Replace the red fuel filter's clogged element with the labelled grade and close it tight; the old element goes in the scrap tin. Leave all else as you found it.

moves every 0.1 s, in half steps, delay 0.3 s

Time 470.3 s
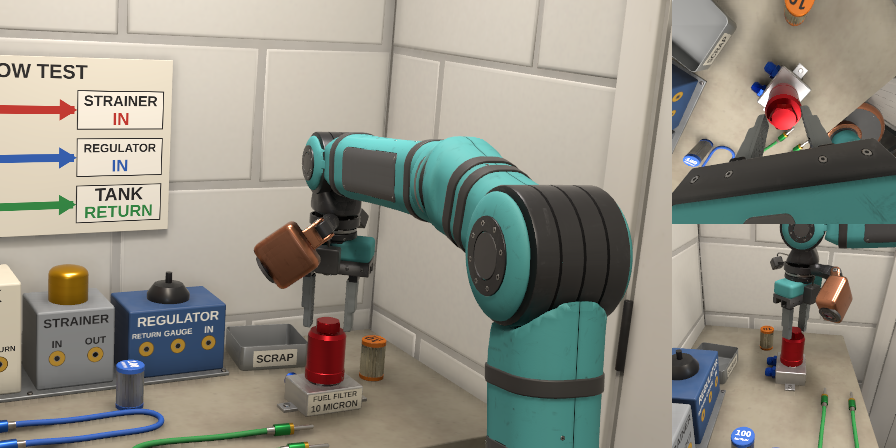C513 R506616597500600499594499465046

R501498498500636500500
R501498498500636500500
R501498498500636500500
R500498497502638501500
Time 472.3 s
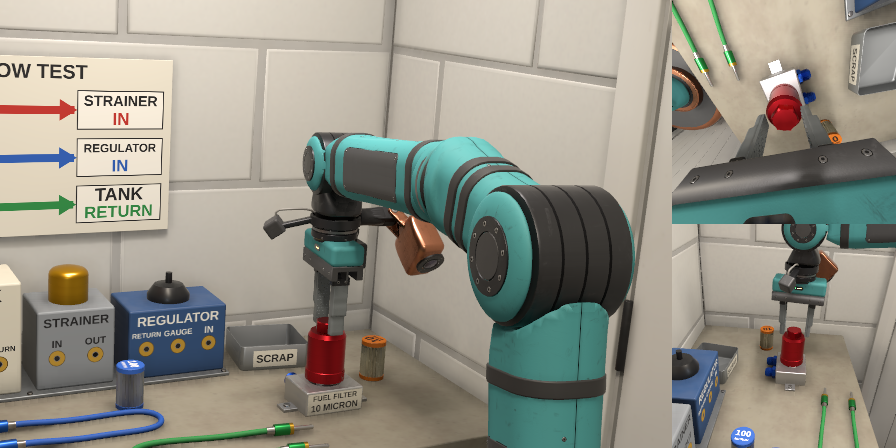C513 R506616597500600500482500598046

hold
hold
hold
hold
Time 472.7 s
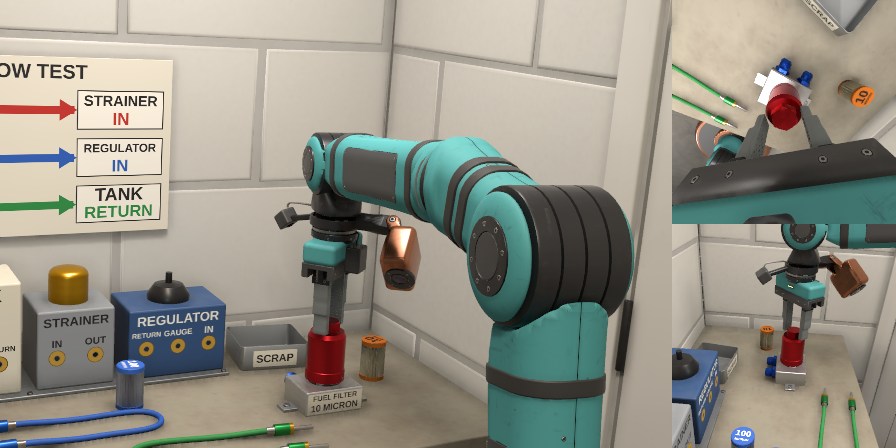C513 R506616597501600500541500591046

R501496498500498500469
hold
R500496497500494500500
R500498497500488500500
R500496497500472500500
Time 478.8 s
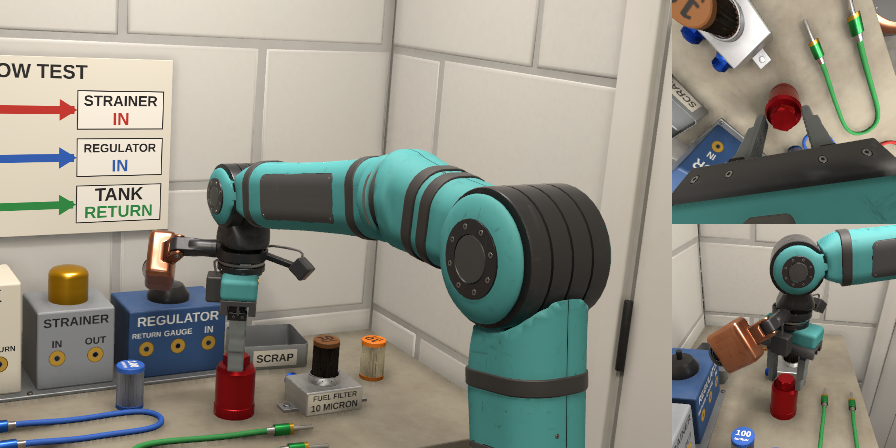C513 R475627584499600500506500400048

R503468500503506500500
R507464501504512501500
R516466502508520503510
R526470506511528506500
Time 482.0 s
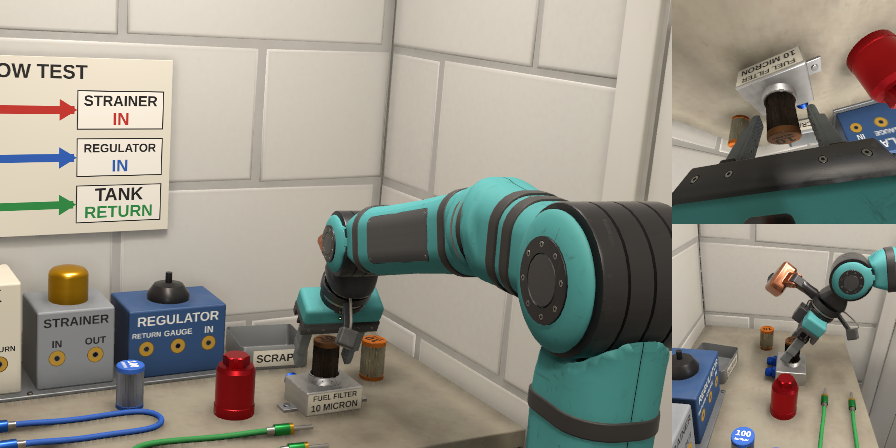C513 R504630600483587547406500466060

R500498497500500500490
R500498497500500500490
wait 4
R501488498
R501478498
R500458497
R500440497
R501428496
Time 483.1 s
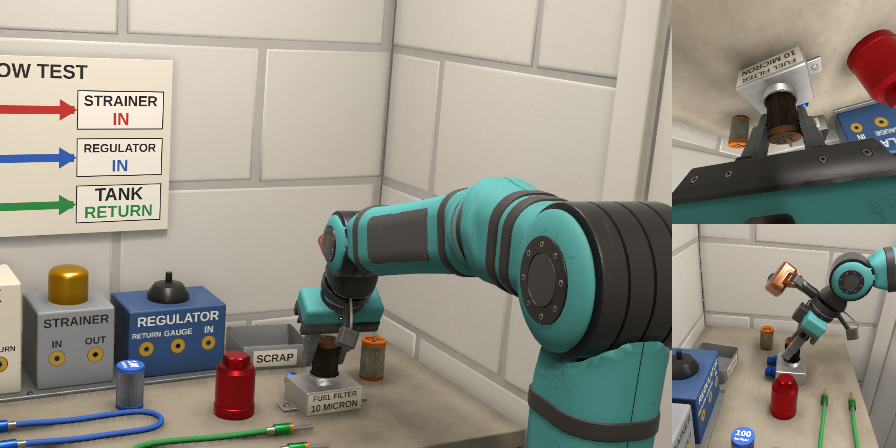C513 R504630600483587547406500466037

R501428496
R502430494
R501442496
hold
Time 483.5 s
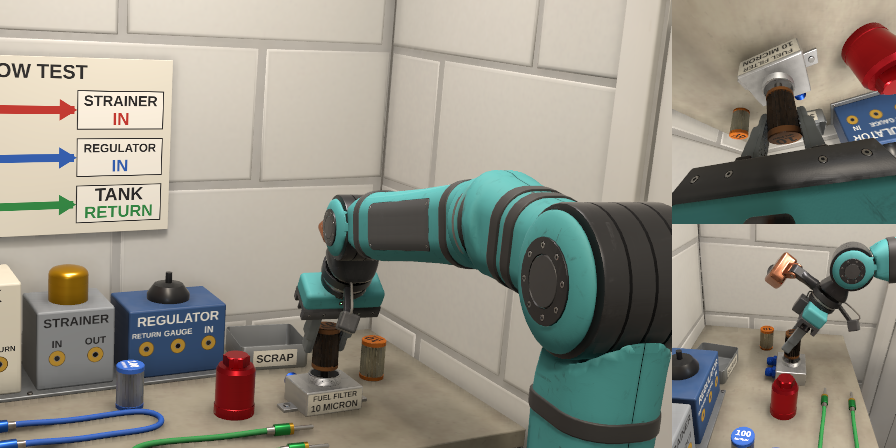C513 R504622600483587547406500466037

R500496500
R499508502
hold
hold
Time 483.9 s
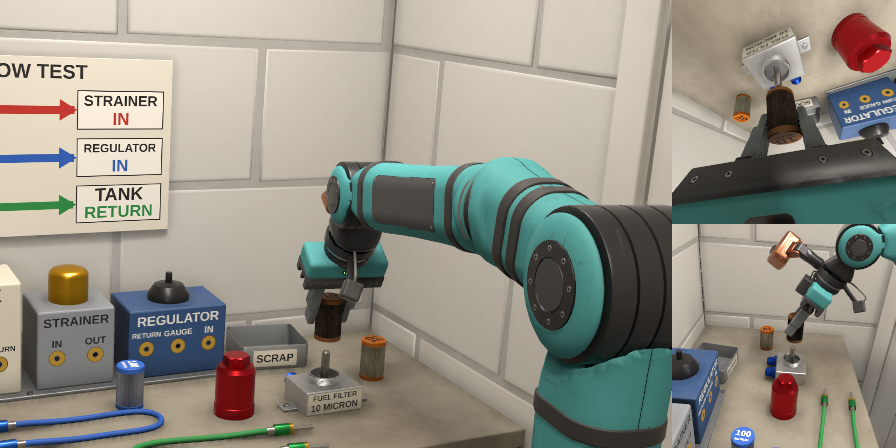C513 R504614600483587547406500466037

hold
hold
R495496509
R487496523
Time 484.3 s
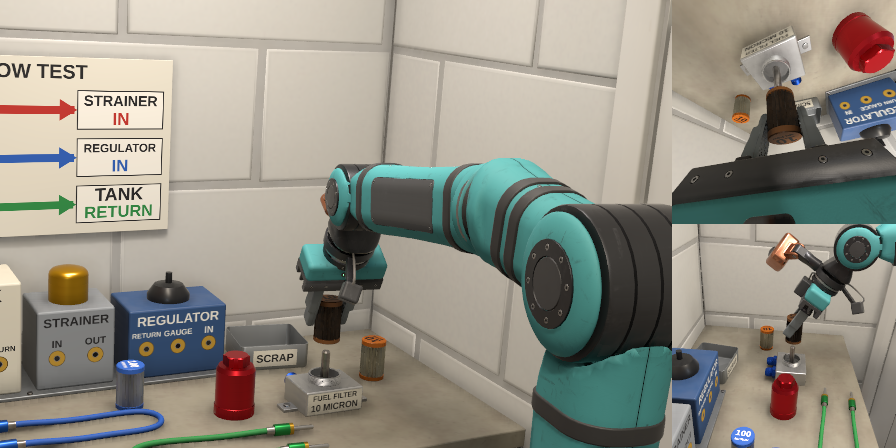C513 R504615600483587547406500466037

R473494550502498501500
R460492573
R447488596504498501500
R439488610504498501500
R435494617504496501500
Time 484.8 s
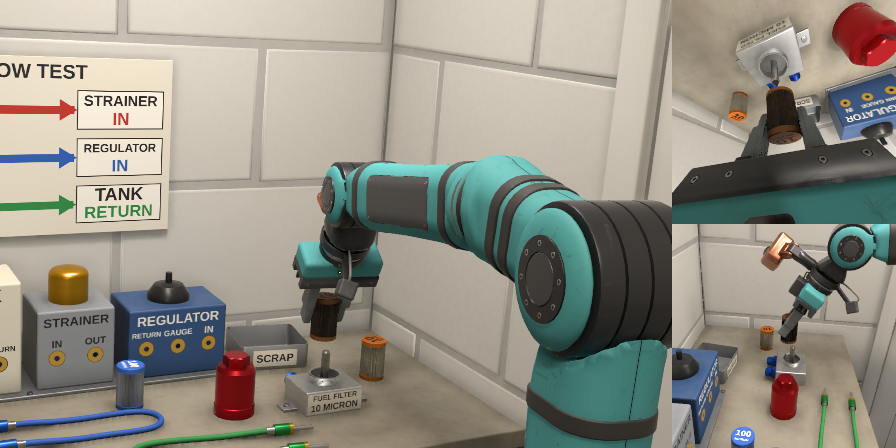C513 R501614606483586547406500466037

R436504615
R446532600503496502500
R455560579
R471586549
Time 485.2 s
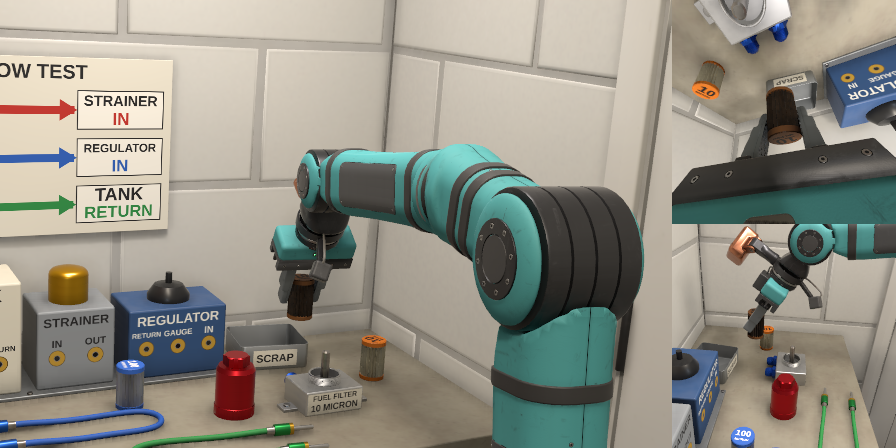C513 R491613625482586548407500464037

R486596524
R497586508503500500500
R500566500
R500544497
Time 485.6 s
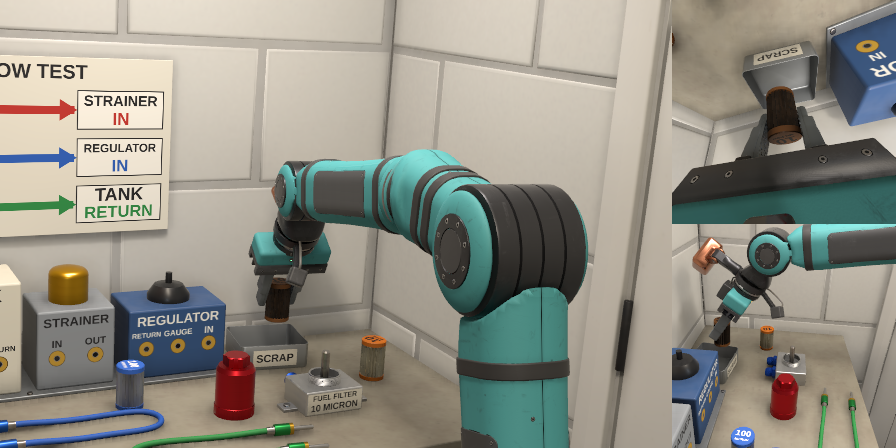C513 R484625639480585549407500463037

R500526497
R500512497
hold
R500498497
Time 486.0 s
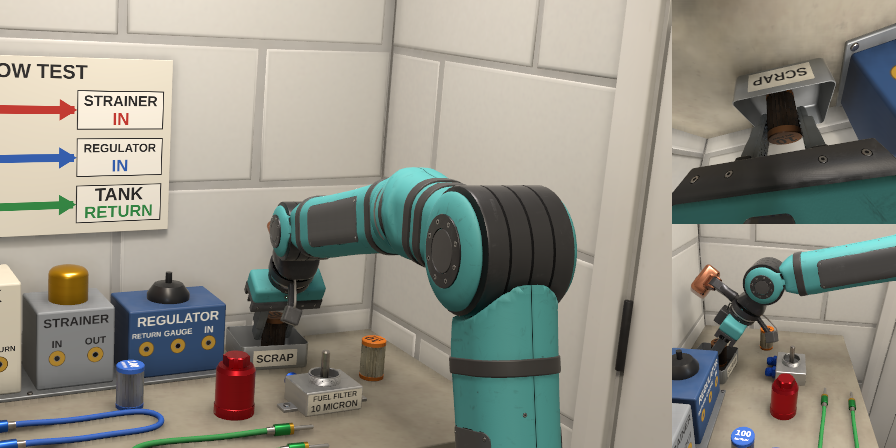C513 R483636639481585549407500463037

hold
hold
R501498498500500500511
hold
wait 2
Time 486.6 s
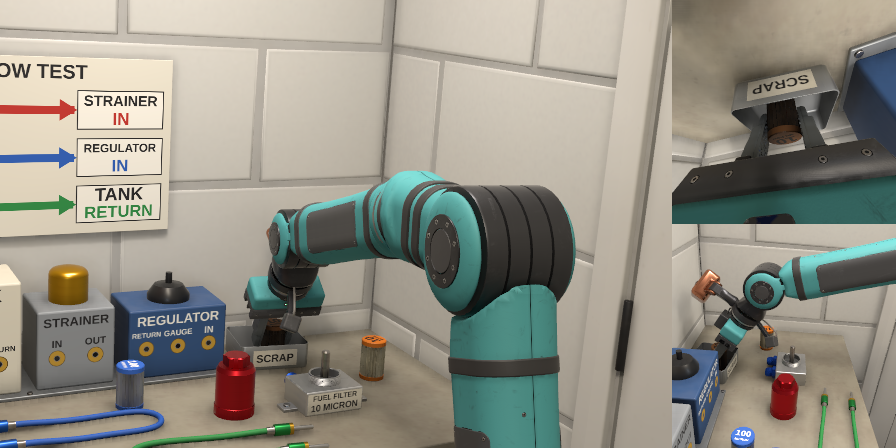C513 R483638639481585549407500463037

R500492497
R501482496
R503466490
R508448486
R525440479500504500522
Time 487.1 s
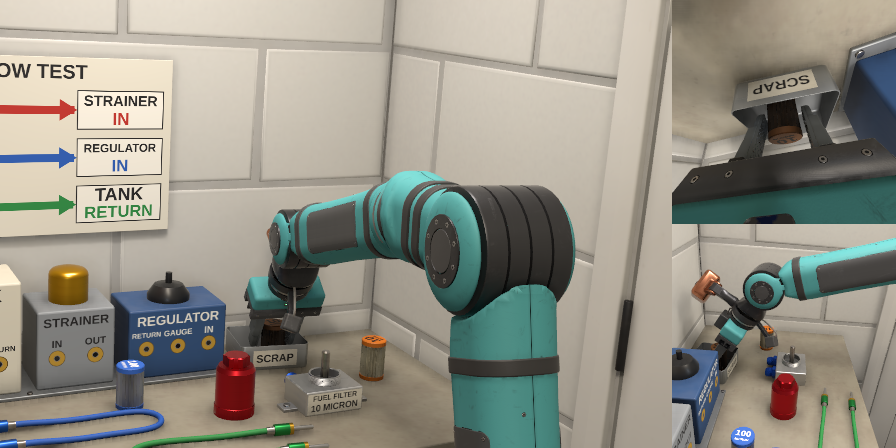C513 R483637639481585549407500463048

R548442472497506500500
R575454463497510500500
R598466457497512500500
R610480455497514498500
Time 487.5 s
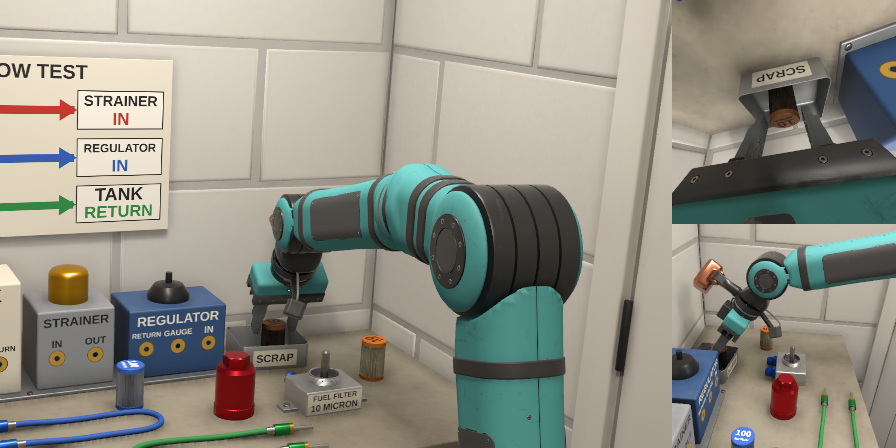C513 R487628636481585549406500465070

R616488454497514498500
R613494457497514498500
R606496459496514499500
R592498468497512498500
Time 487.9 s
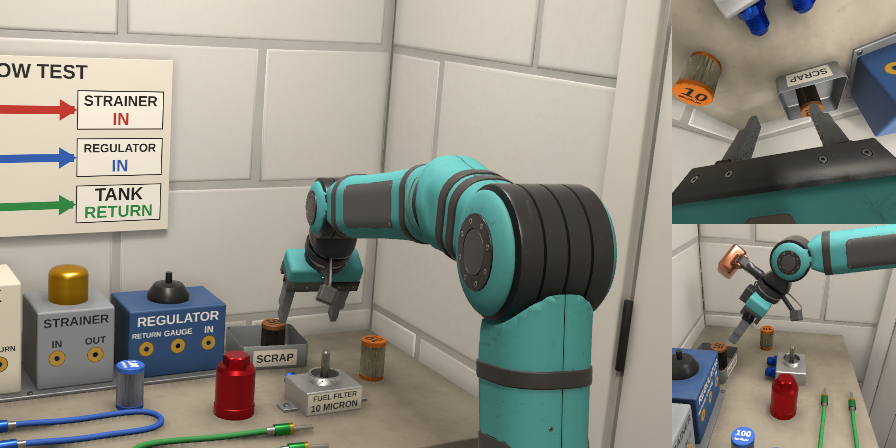C513 R503624630485586549404500471070

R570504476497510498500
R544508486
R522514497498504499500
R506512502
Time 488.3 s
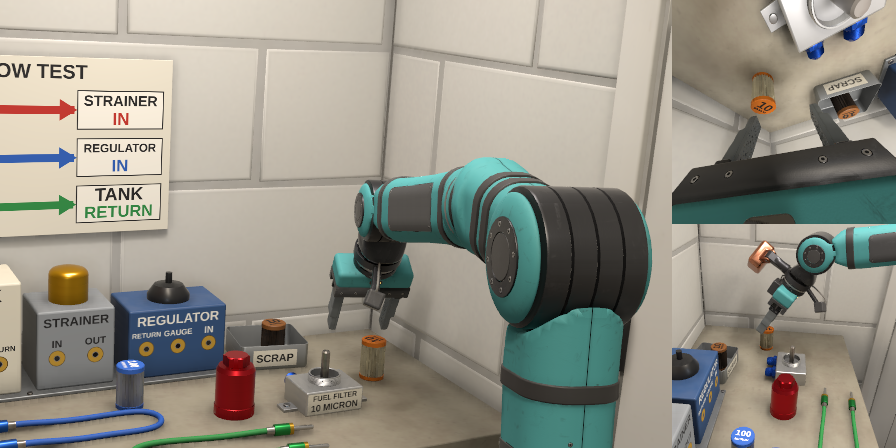C513 R520624623489587548402499478070

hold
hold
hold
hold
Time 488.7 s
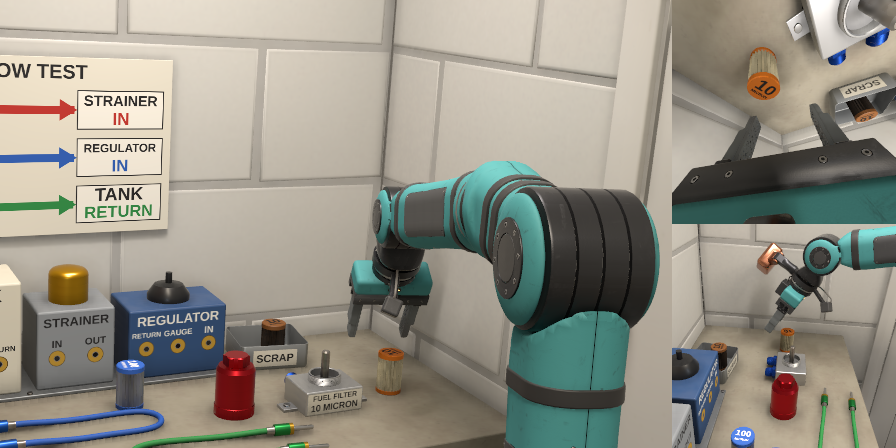C513 R524626623490587548402500481070

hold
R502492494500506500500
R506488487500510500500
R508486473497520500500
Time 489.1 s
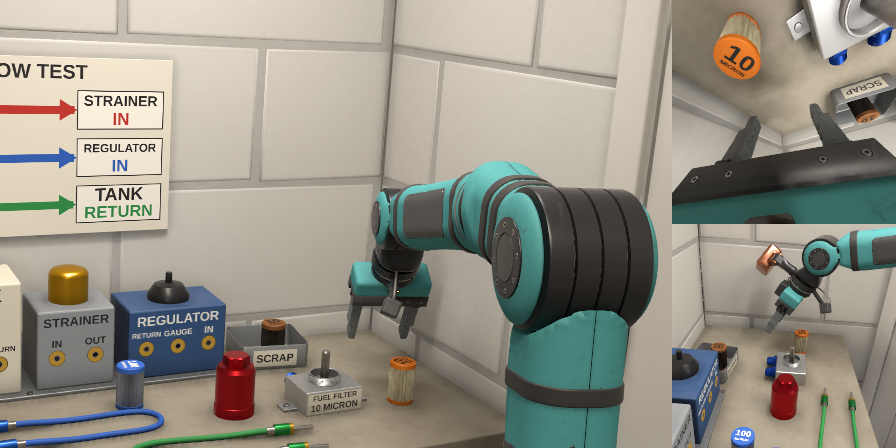C513 R524626623491587548402500481070

R513488462497528500500
R517490452497538500500
R519494447497544500500
R522496443498548499500
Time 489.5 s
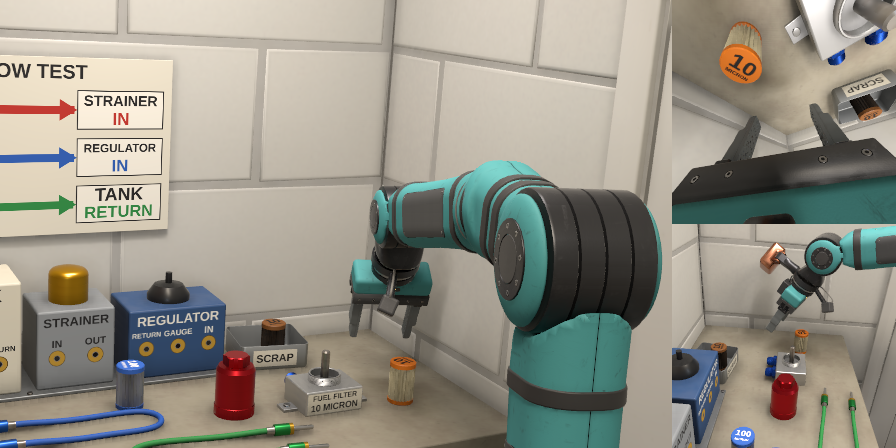C513 R526625620495588547400499491070

R520498442498548499500
R521500445500544497500
R519504451501538498500
R513506464501528498500
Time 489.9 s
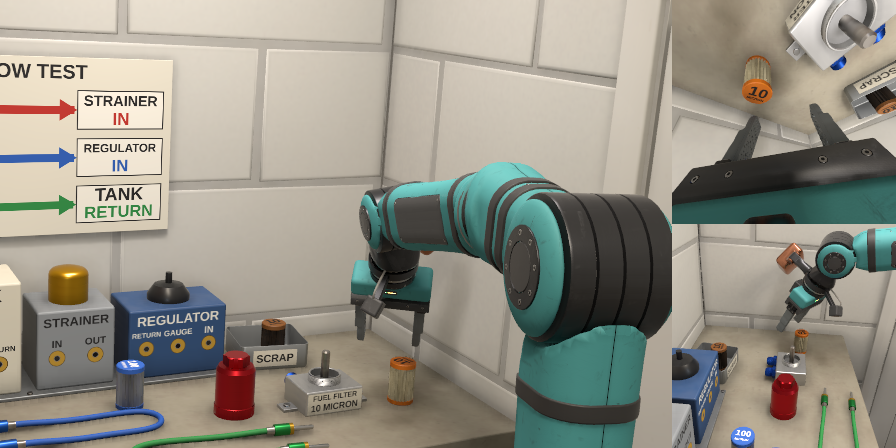C513 R529624610508588546402499519070

R507508475501520498500
R506506487
hold
R501498496500502500500
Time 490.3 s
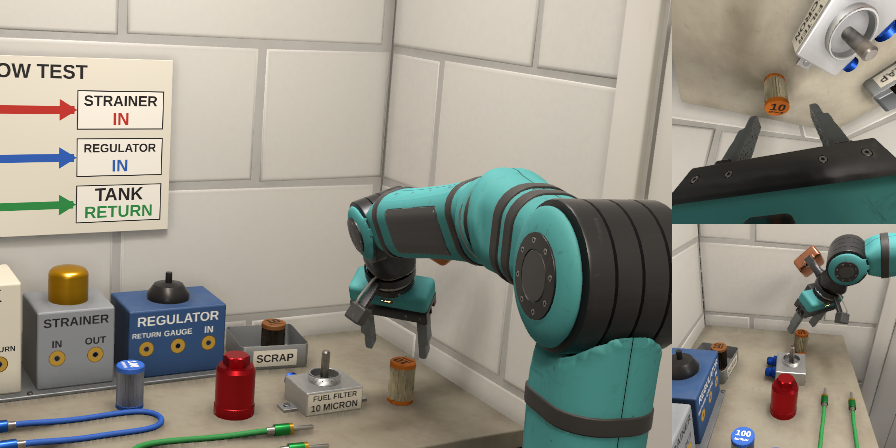C513 R532626604517588544407500537070

hold
hold
hold
R501502498500502500488
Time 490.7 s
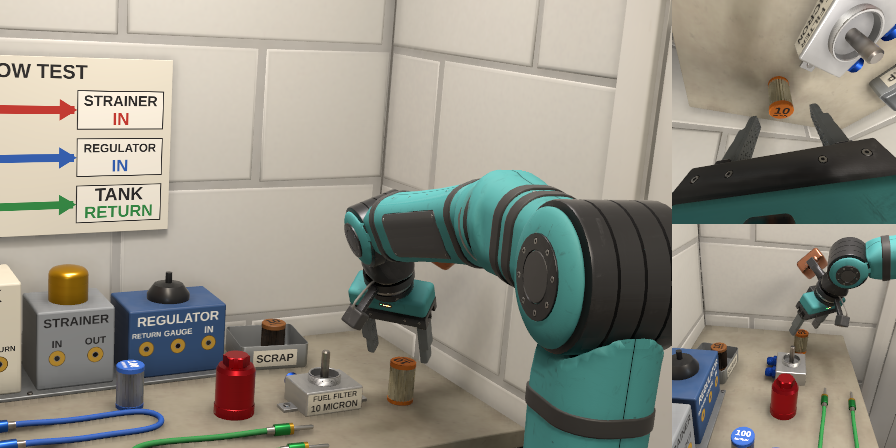C513 R532626603519588544408500540070

R503508502500506500500
R506518505500512500500
R509526507500520500500
R513534510500524500500
R513538513500526500500
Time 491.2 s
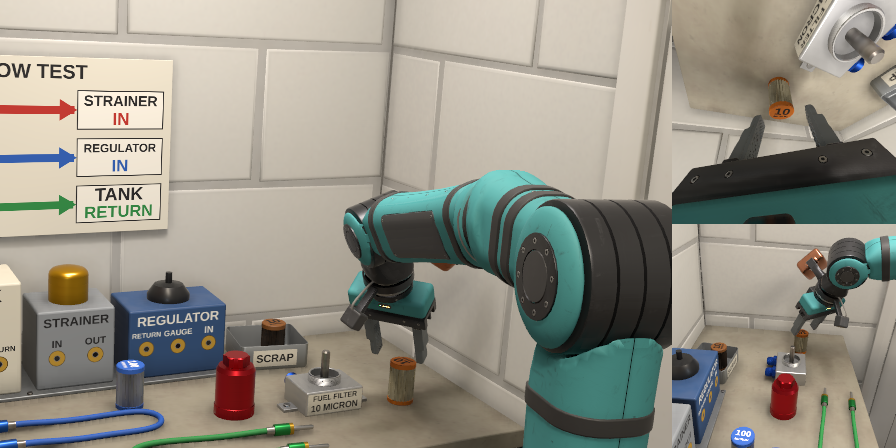C513 R532627603520588543409500541058

R513538513500522500500
R513534510500518500500
R509528507
R508520506
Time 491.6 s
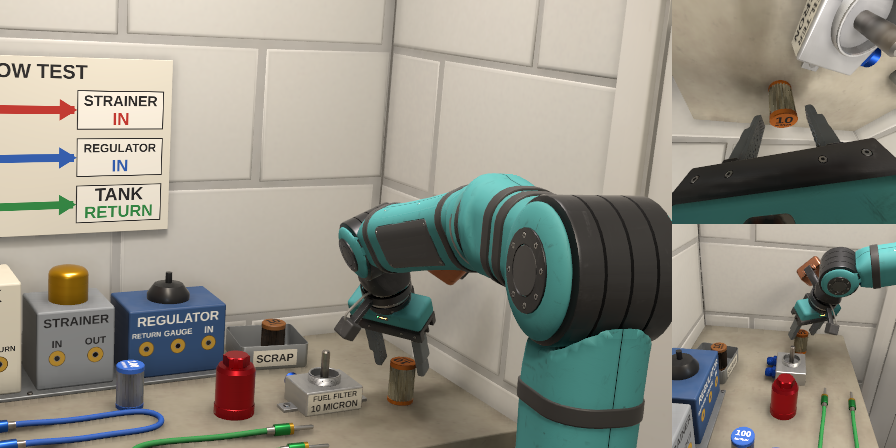C513 R534633606525588540416500554058

hold
hold
hold
R501498498500500500472
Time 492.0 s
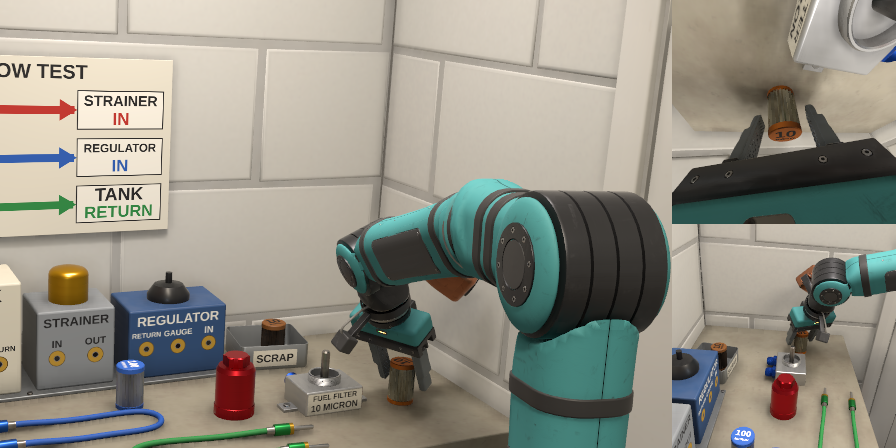C513 R536639607528588538419500559058

hold
hold
hold
hold
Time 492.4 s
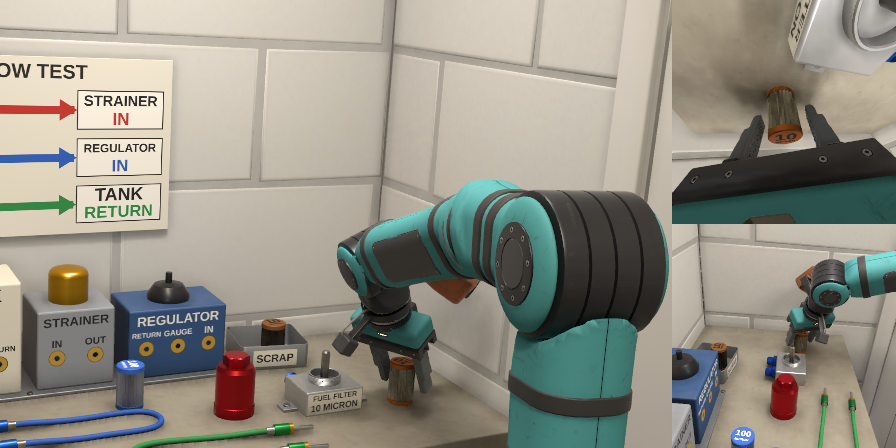C513 R536639607528588538419500559041

hold
R498486499
R498472499500498500500
R495444496500494500500
R491422495497488500500
R479410494496478502500
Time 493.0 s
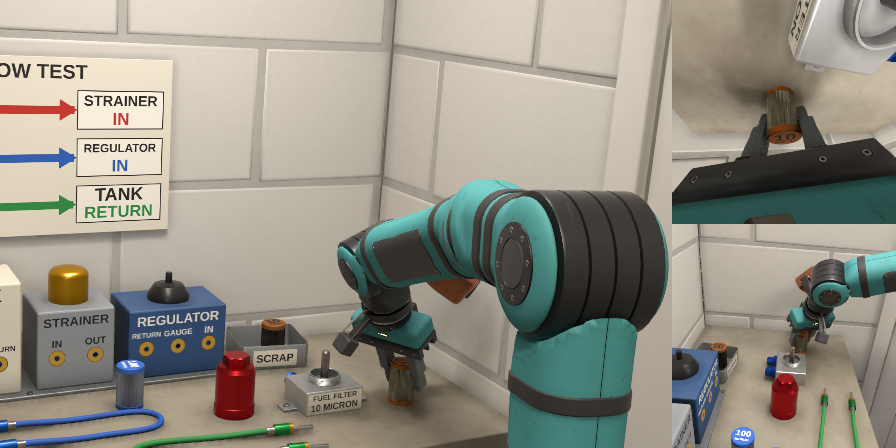C513 R536638608528588538419500559037

R467414489495468503500
R456430488496460502500
R450448486496456502500
R447464486496456502500
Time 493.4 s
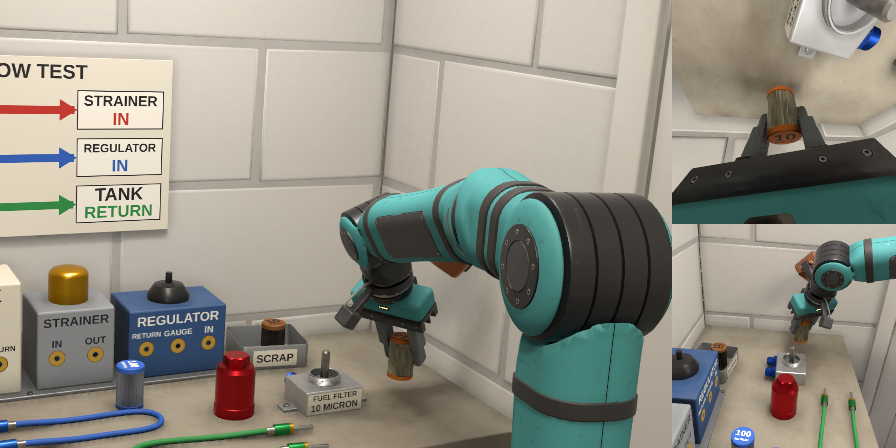C513 R534625607524589539414501551037

R446474485498456503500
R446480485499454504500
R446484485500454503500
R447488486503454502500
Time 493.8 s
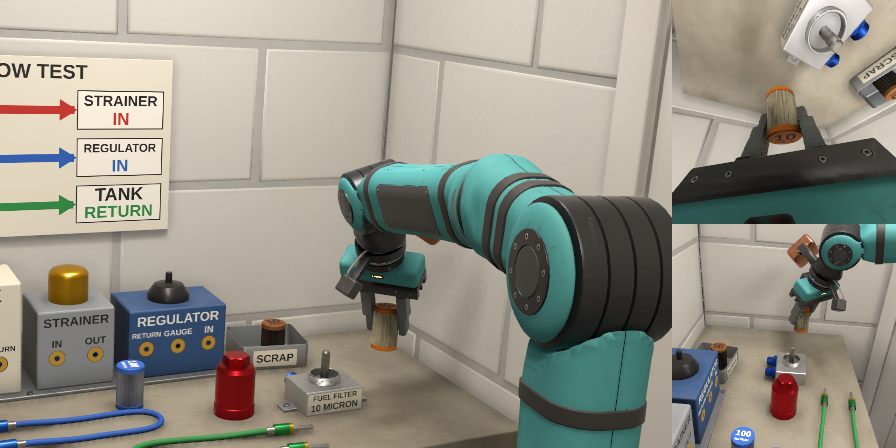C513 R525617605513590541404501527037

R446490485503454502500
R447490483506456502500
R448488485506456502500
R456490485506462502500
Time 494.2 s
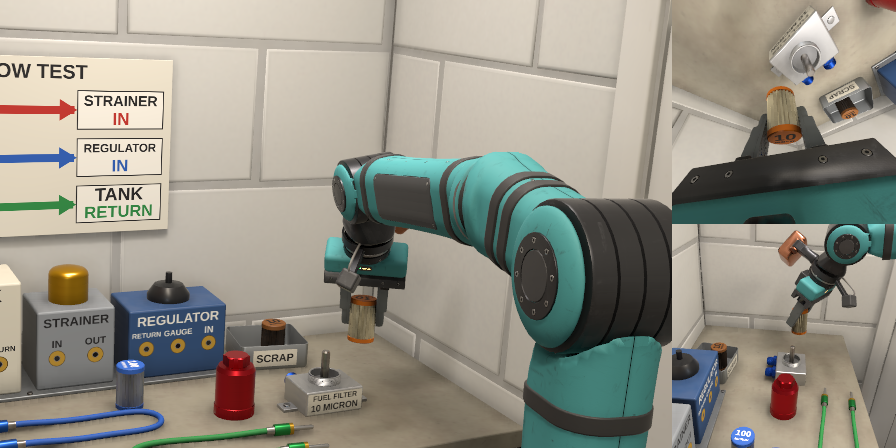C513 R516615603500590543400500500037

R465494490506468502500
R478498493504478501500
R487500494
R495500496502494501500
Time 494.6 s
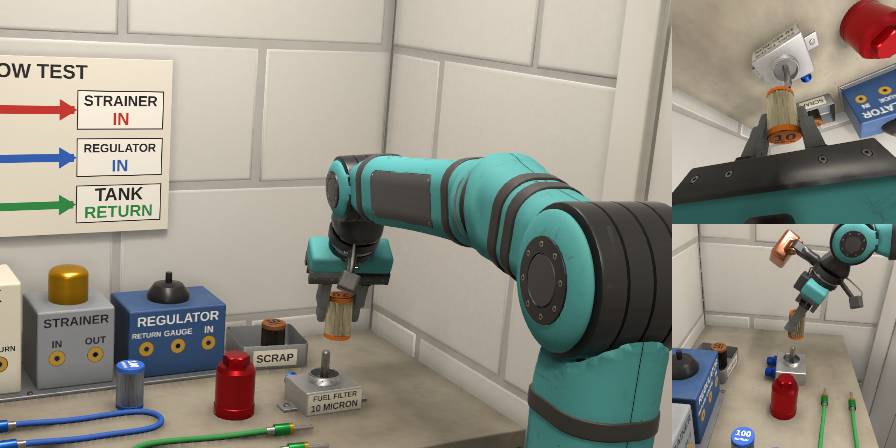C513 R507613601488589544403500475037

hold
hold
hold
R501510498500500497500
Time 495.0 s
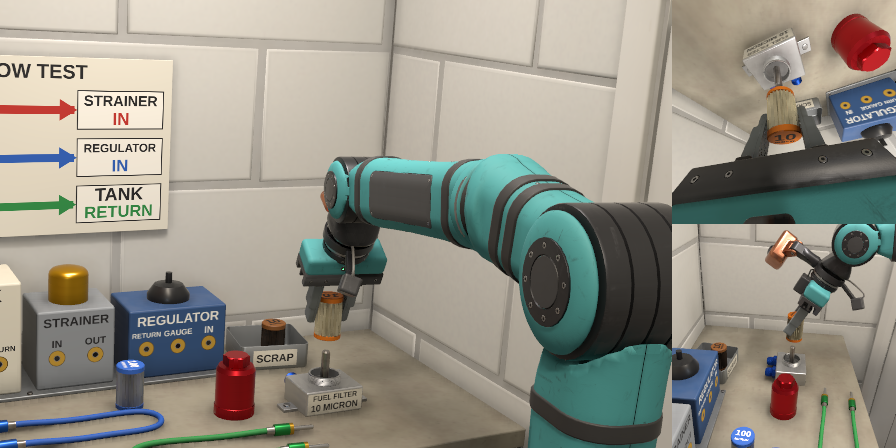C513 R504614600484588545406500467037

R501520498
R500528497500500497500
R500528497
R500530497
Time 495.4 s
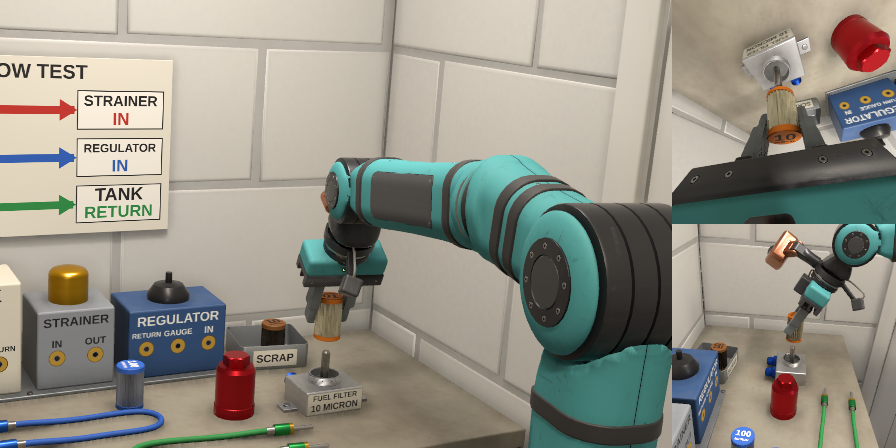C513 R505615600484588545406500467037

R501534498
R501540498
R500548497498500499500
R500552497
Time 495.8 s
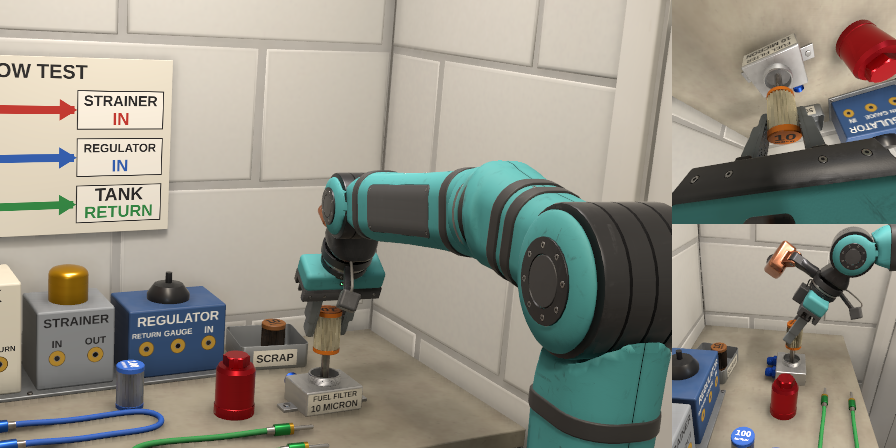C513 R504620600485588545406501467037

R500548497
R500540497
R500532497
R500520497
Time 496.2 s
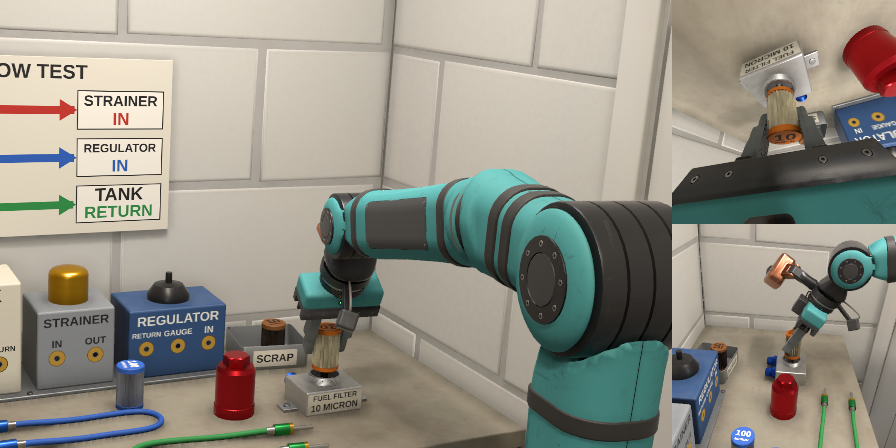C513 R504627600486588545406501467037

hold
R500506497
R500496497
R500494497
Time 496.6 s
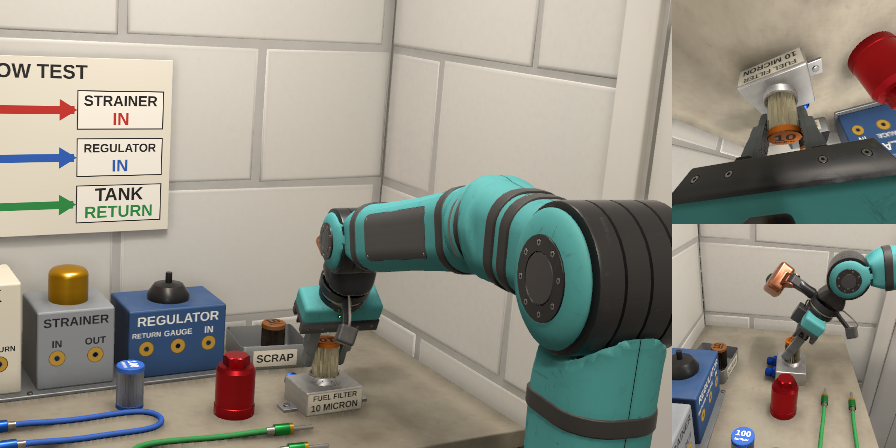C513 R504630600485588545406501467037

hold
hold
R501494496500500500519
hold
hold
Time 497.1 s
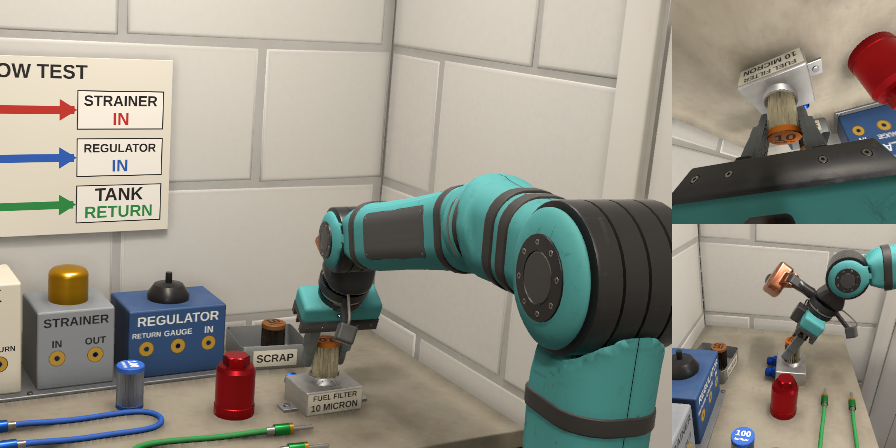C513 R504630600486588544406501467037

hold
R500496500
R500486497
R501470496500498500500
R502440491498496499500
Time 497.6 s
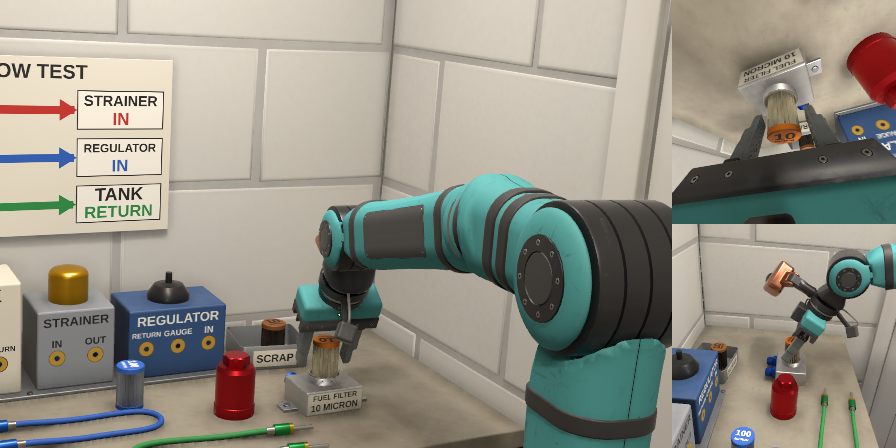C513 R504630600486589544406501467056

R503414490500494497500
R497402485498488493500
R489404481494480488506
R479424481492470484500
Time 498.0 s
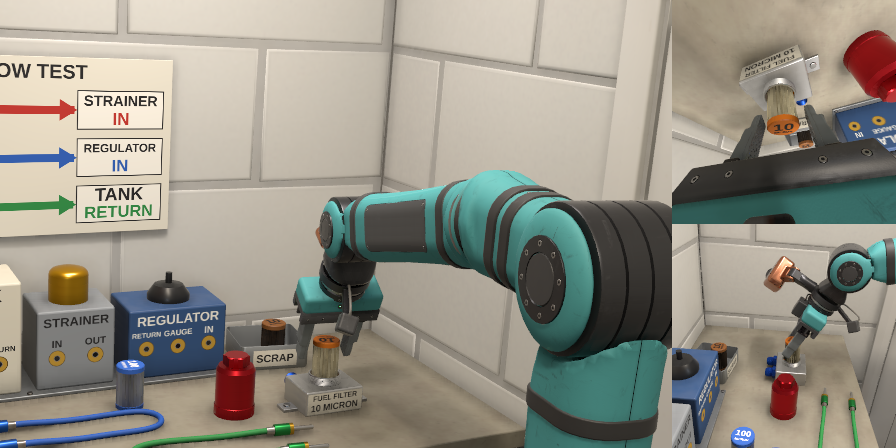C513 R505623599485589544406502465056

R472446480491464480500
R468466479491460480500
R463480479491460480500
R462490477489458481500
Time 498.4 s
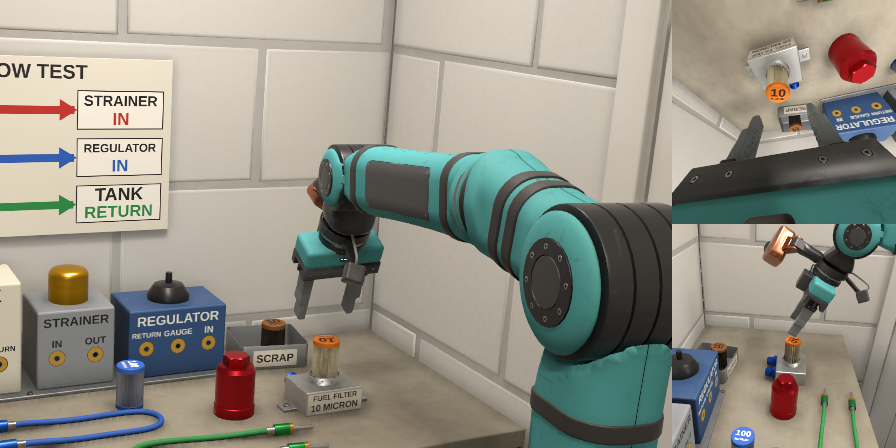C513 R502608597487591539412507453062

R462498480489458481500
R461502482488458483500
R462506480488458483500
R462508480487458484500
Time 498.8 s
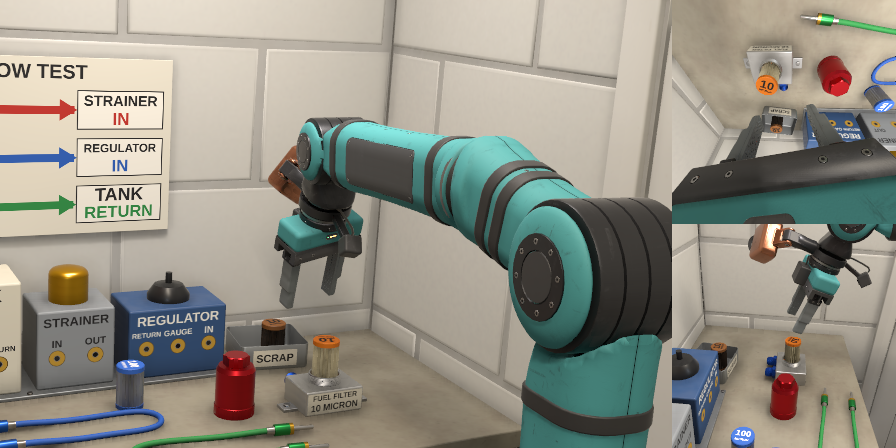C513 R496605593490595530428514432062

R462512480486456486500
R461512482487456487500
R461512482486456489500
R461512482486456489500
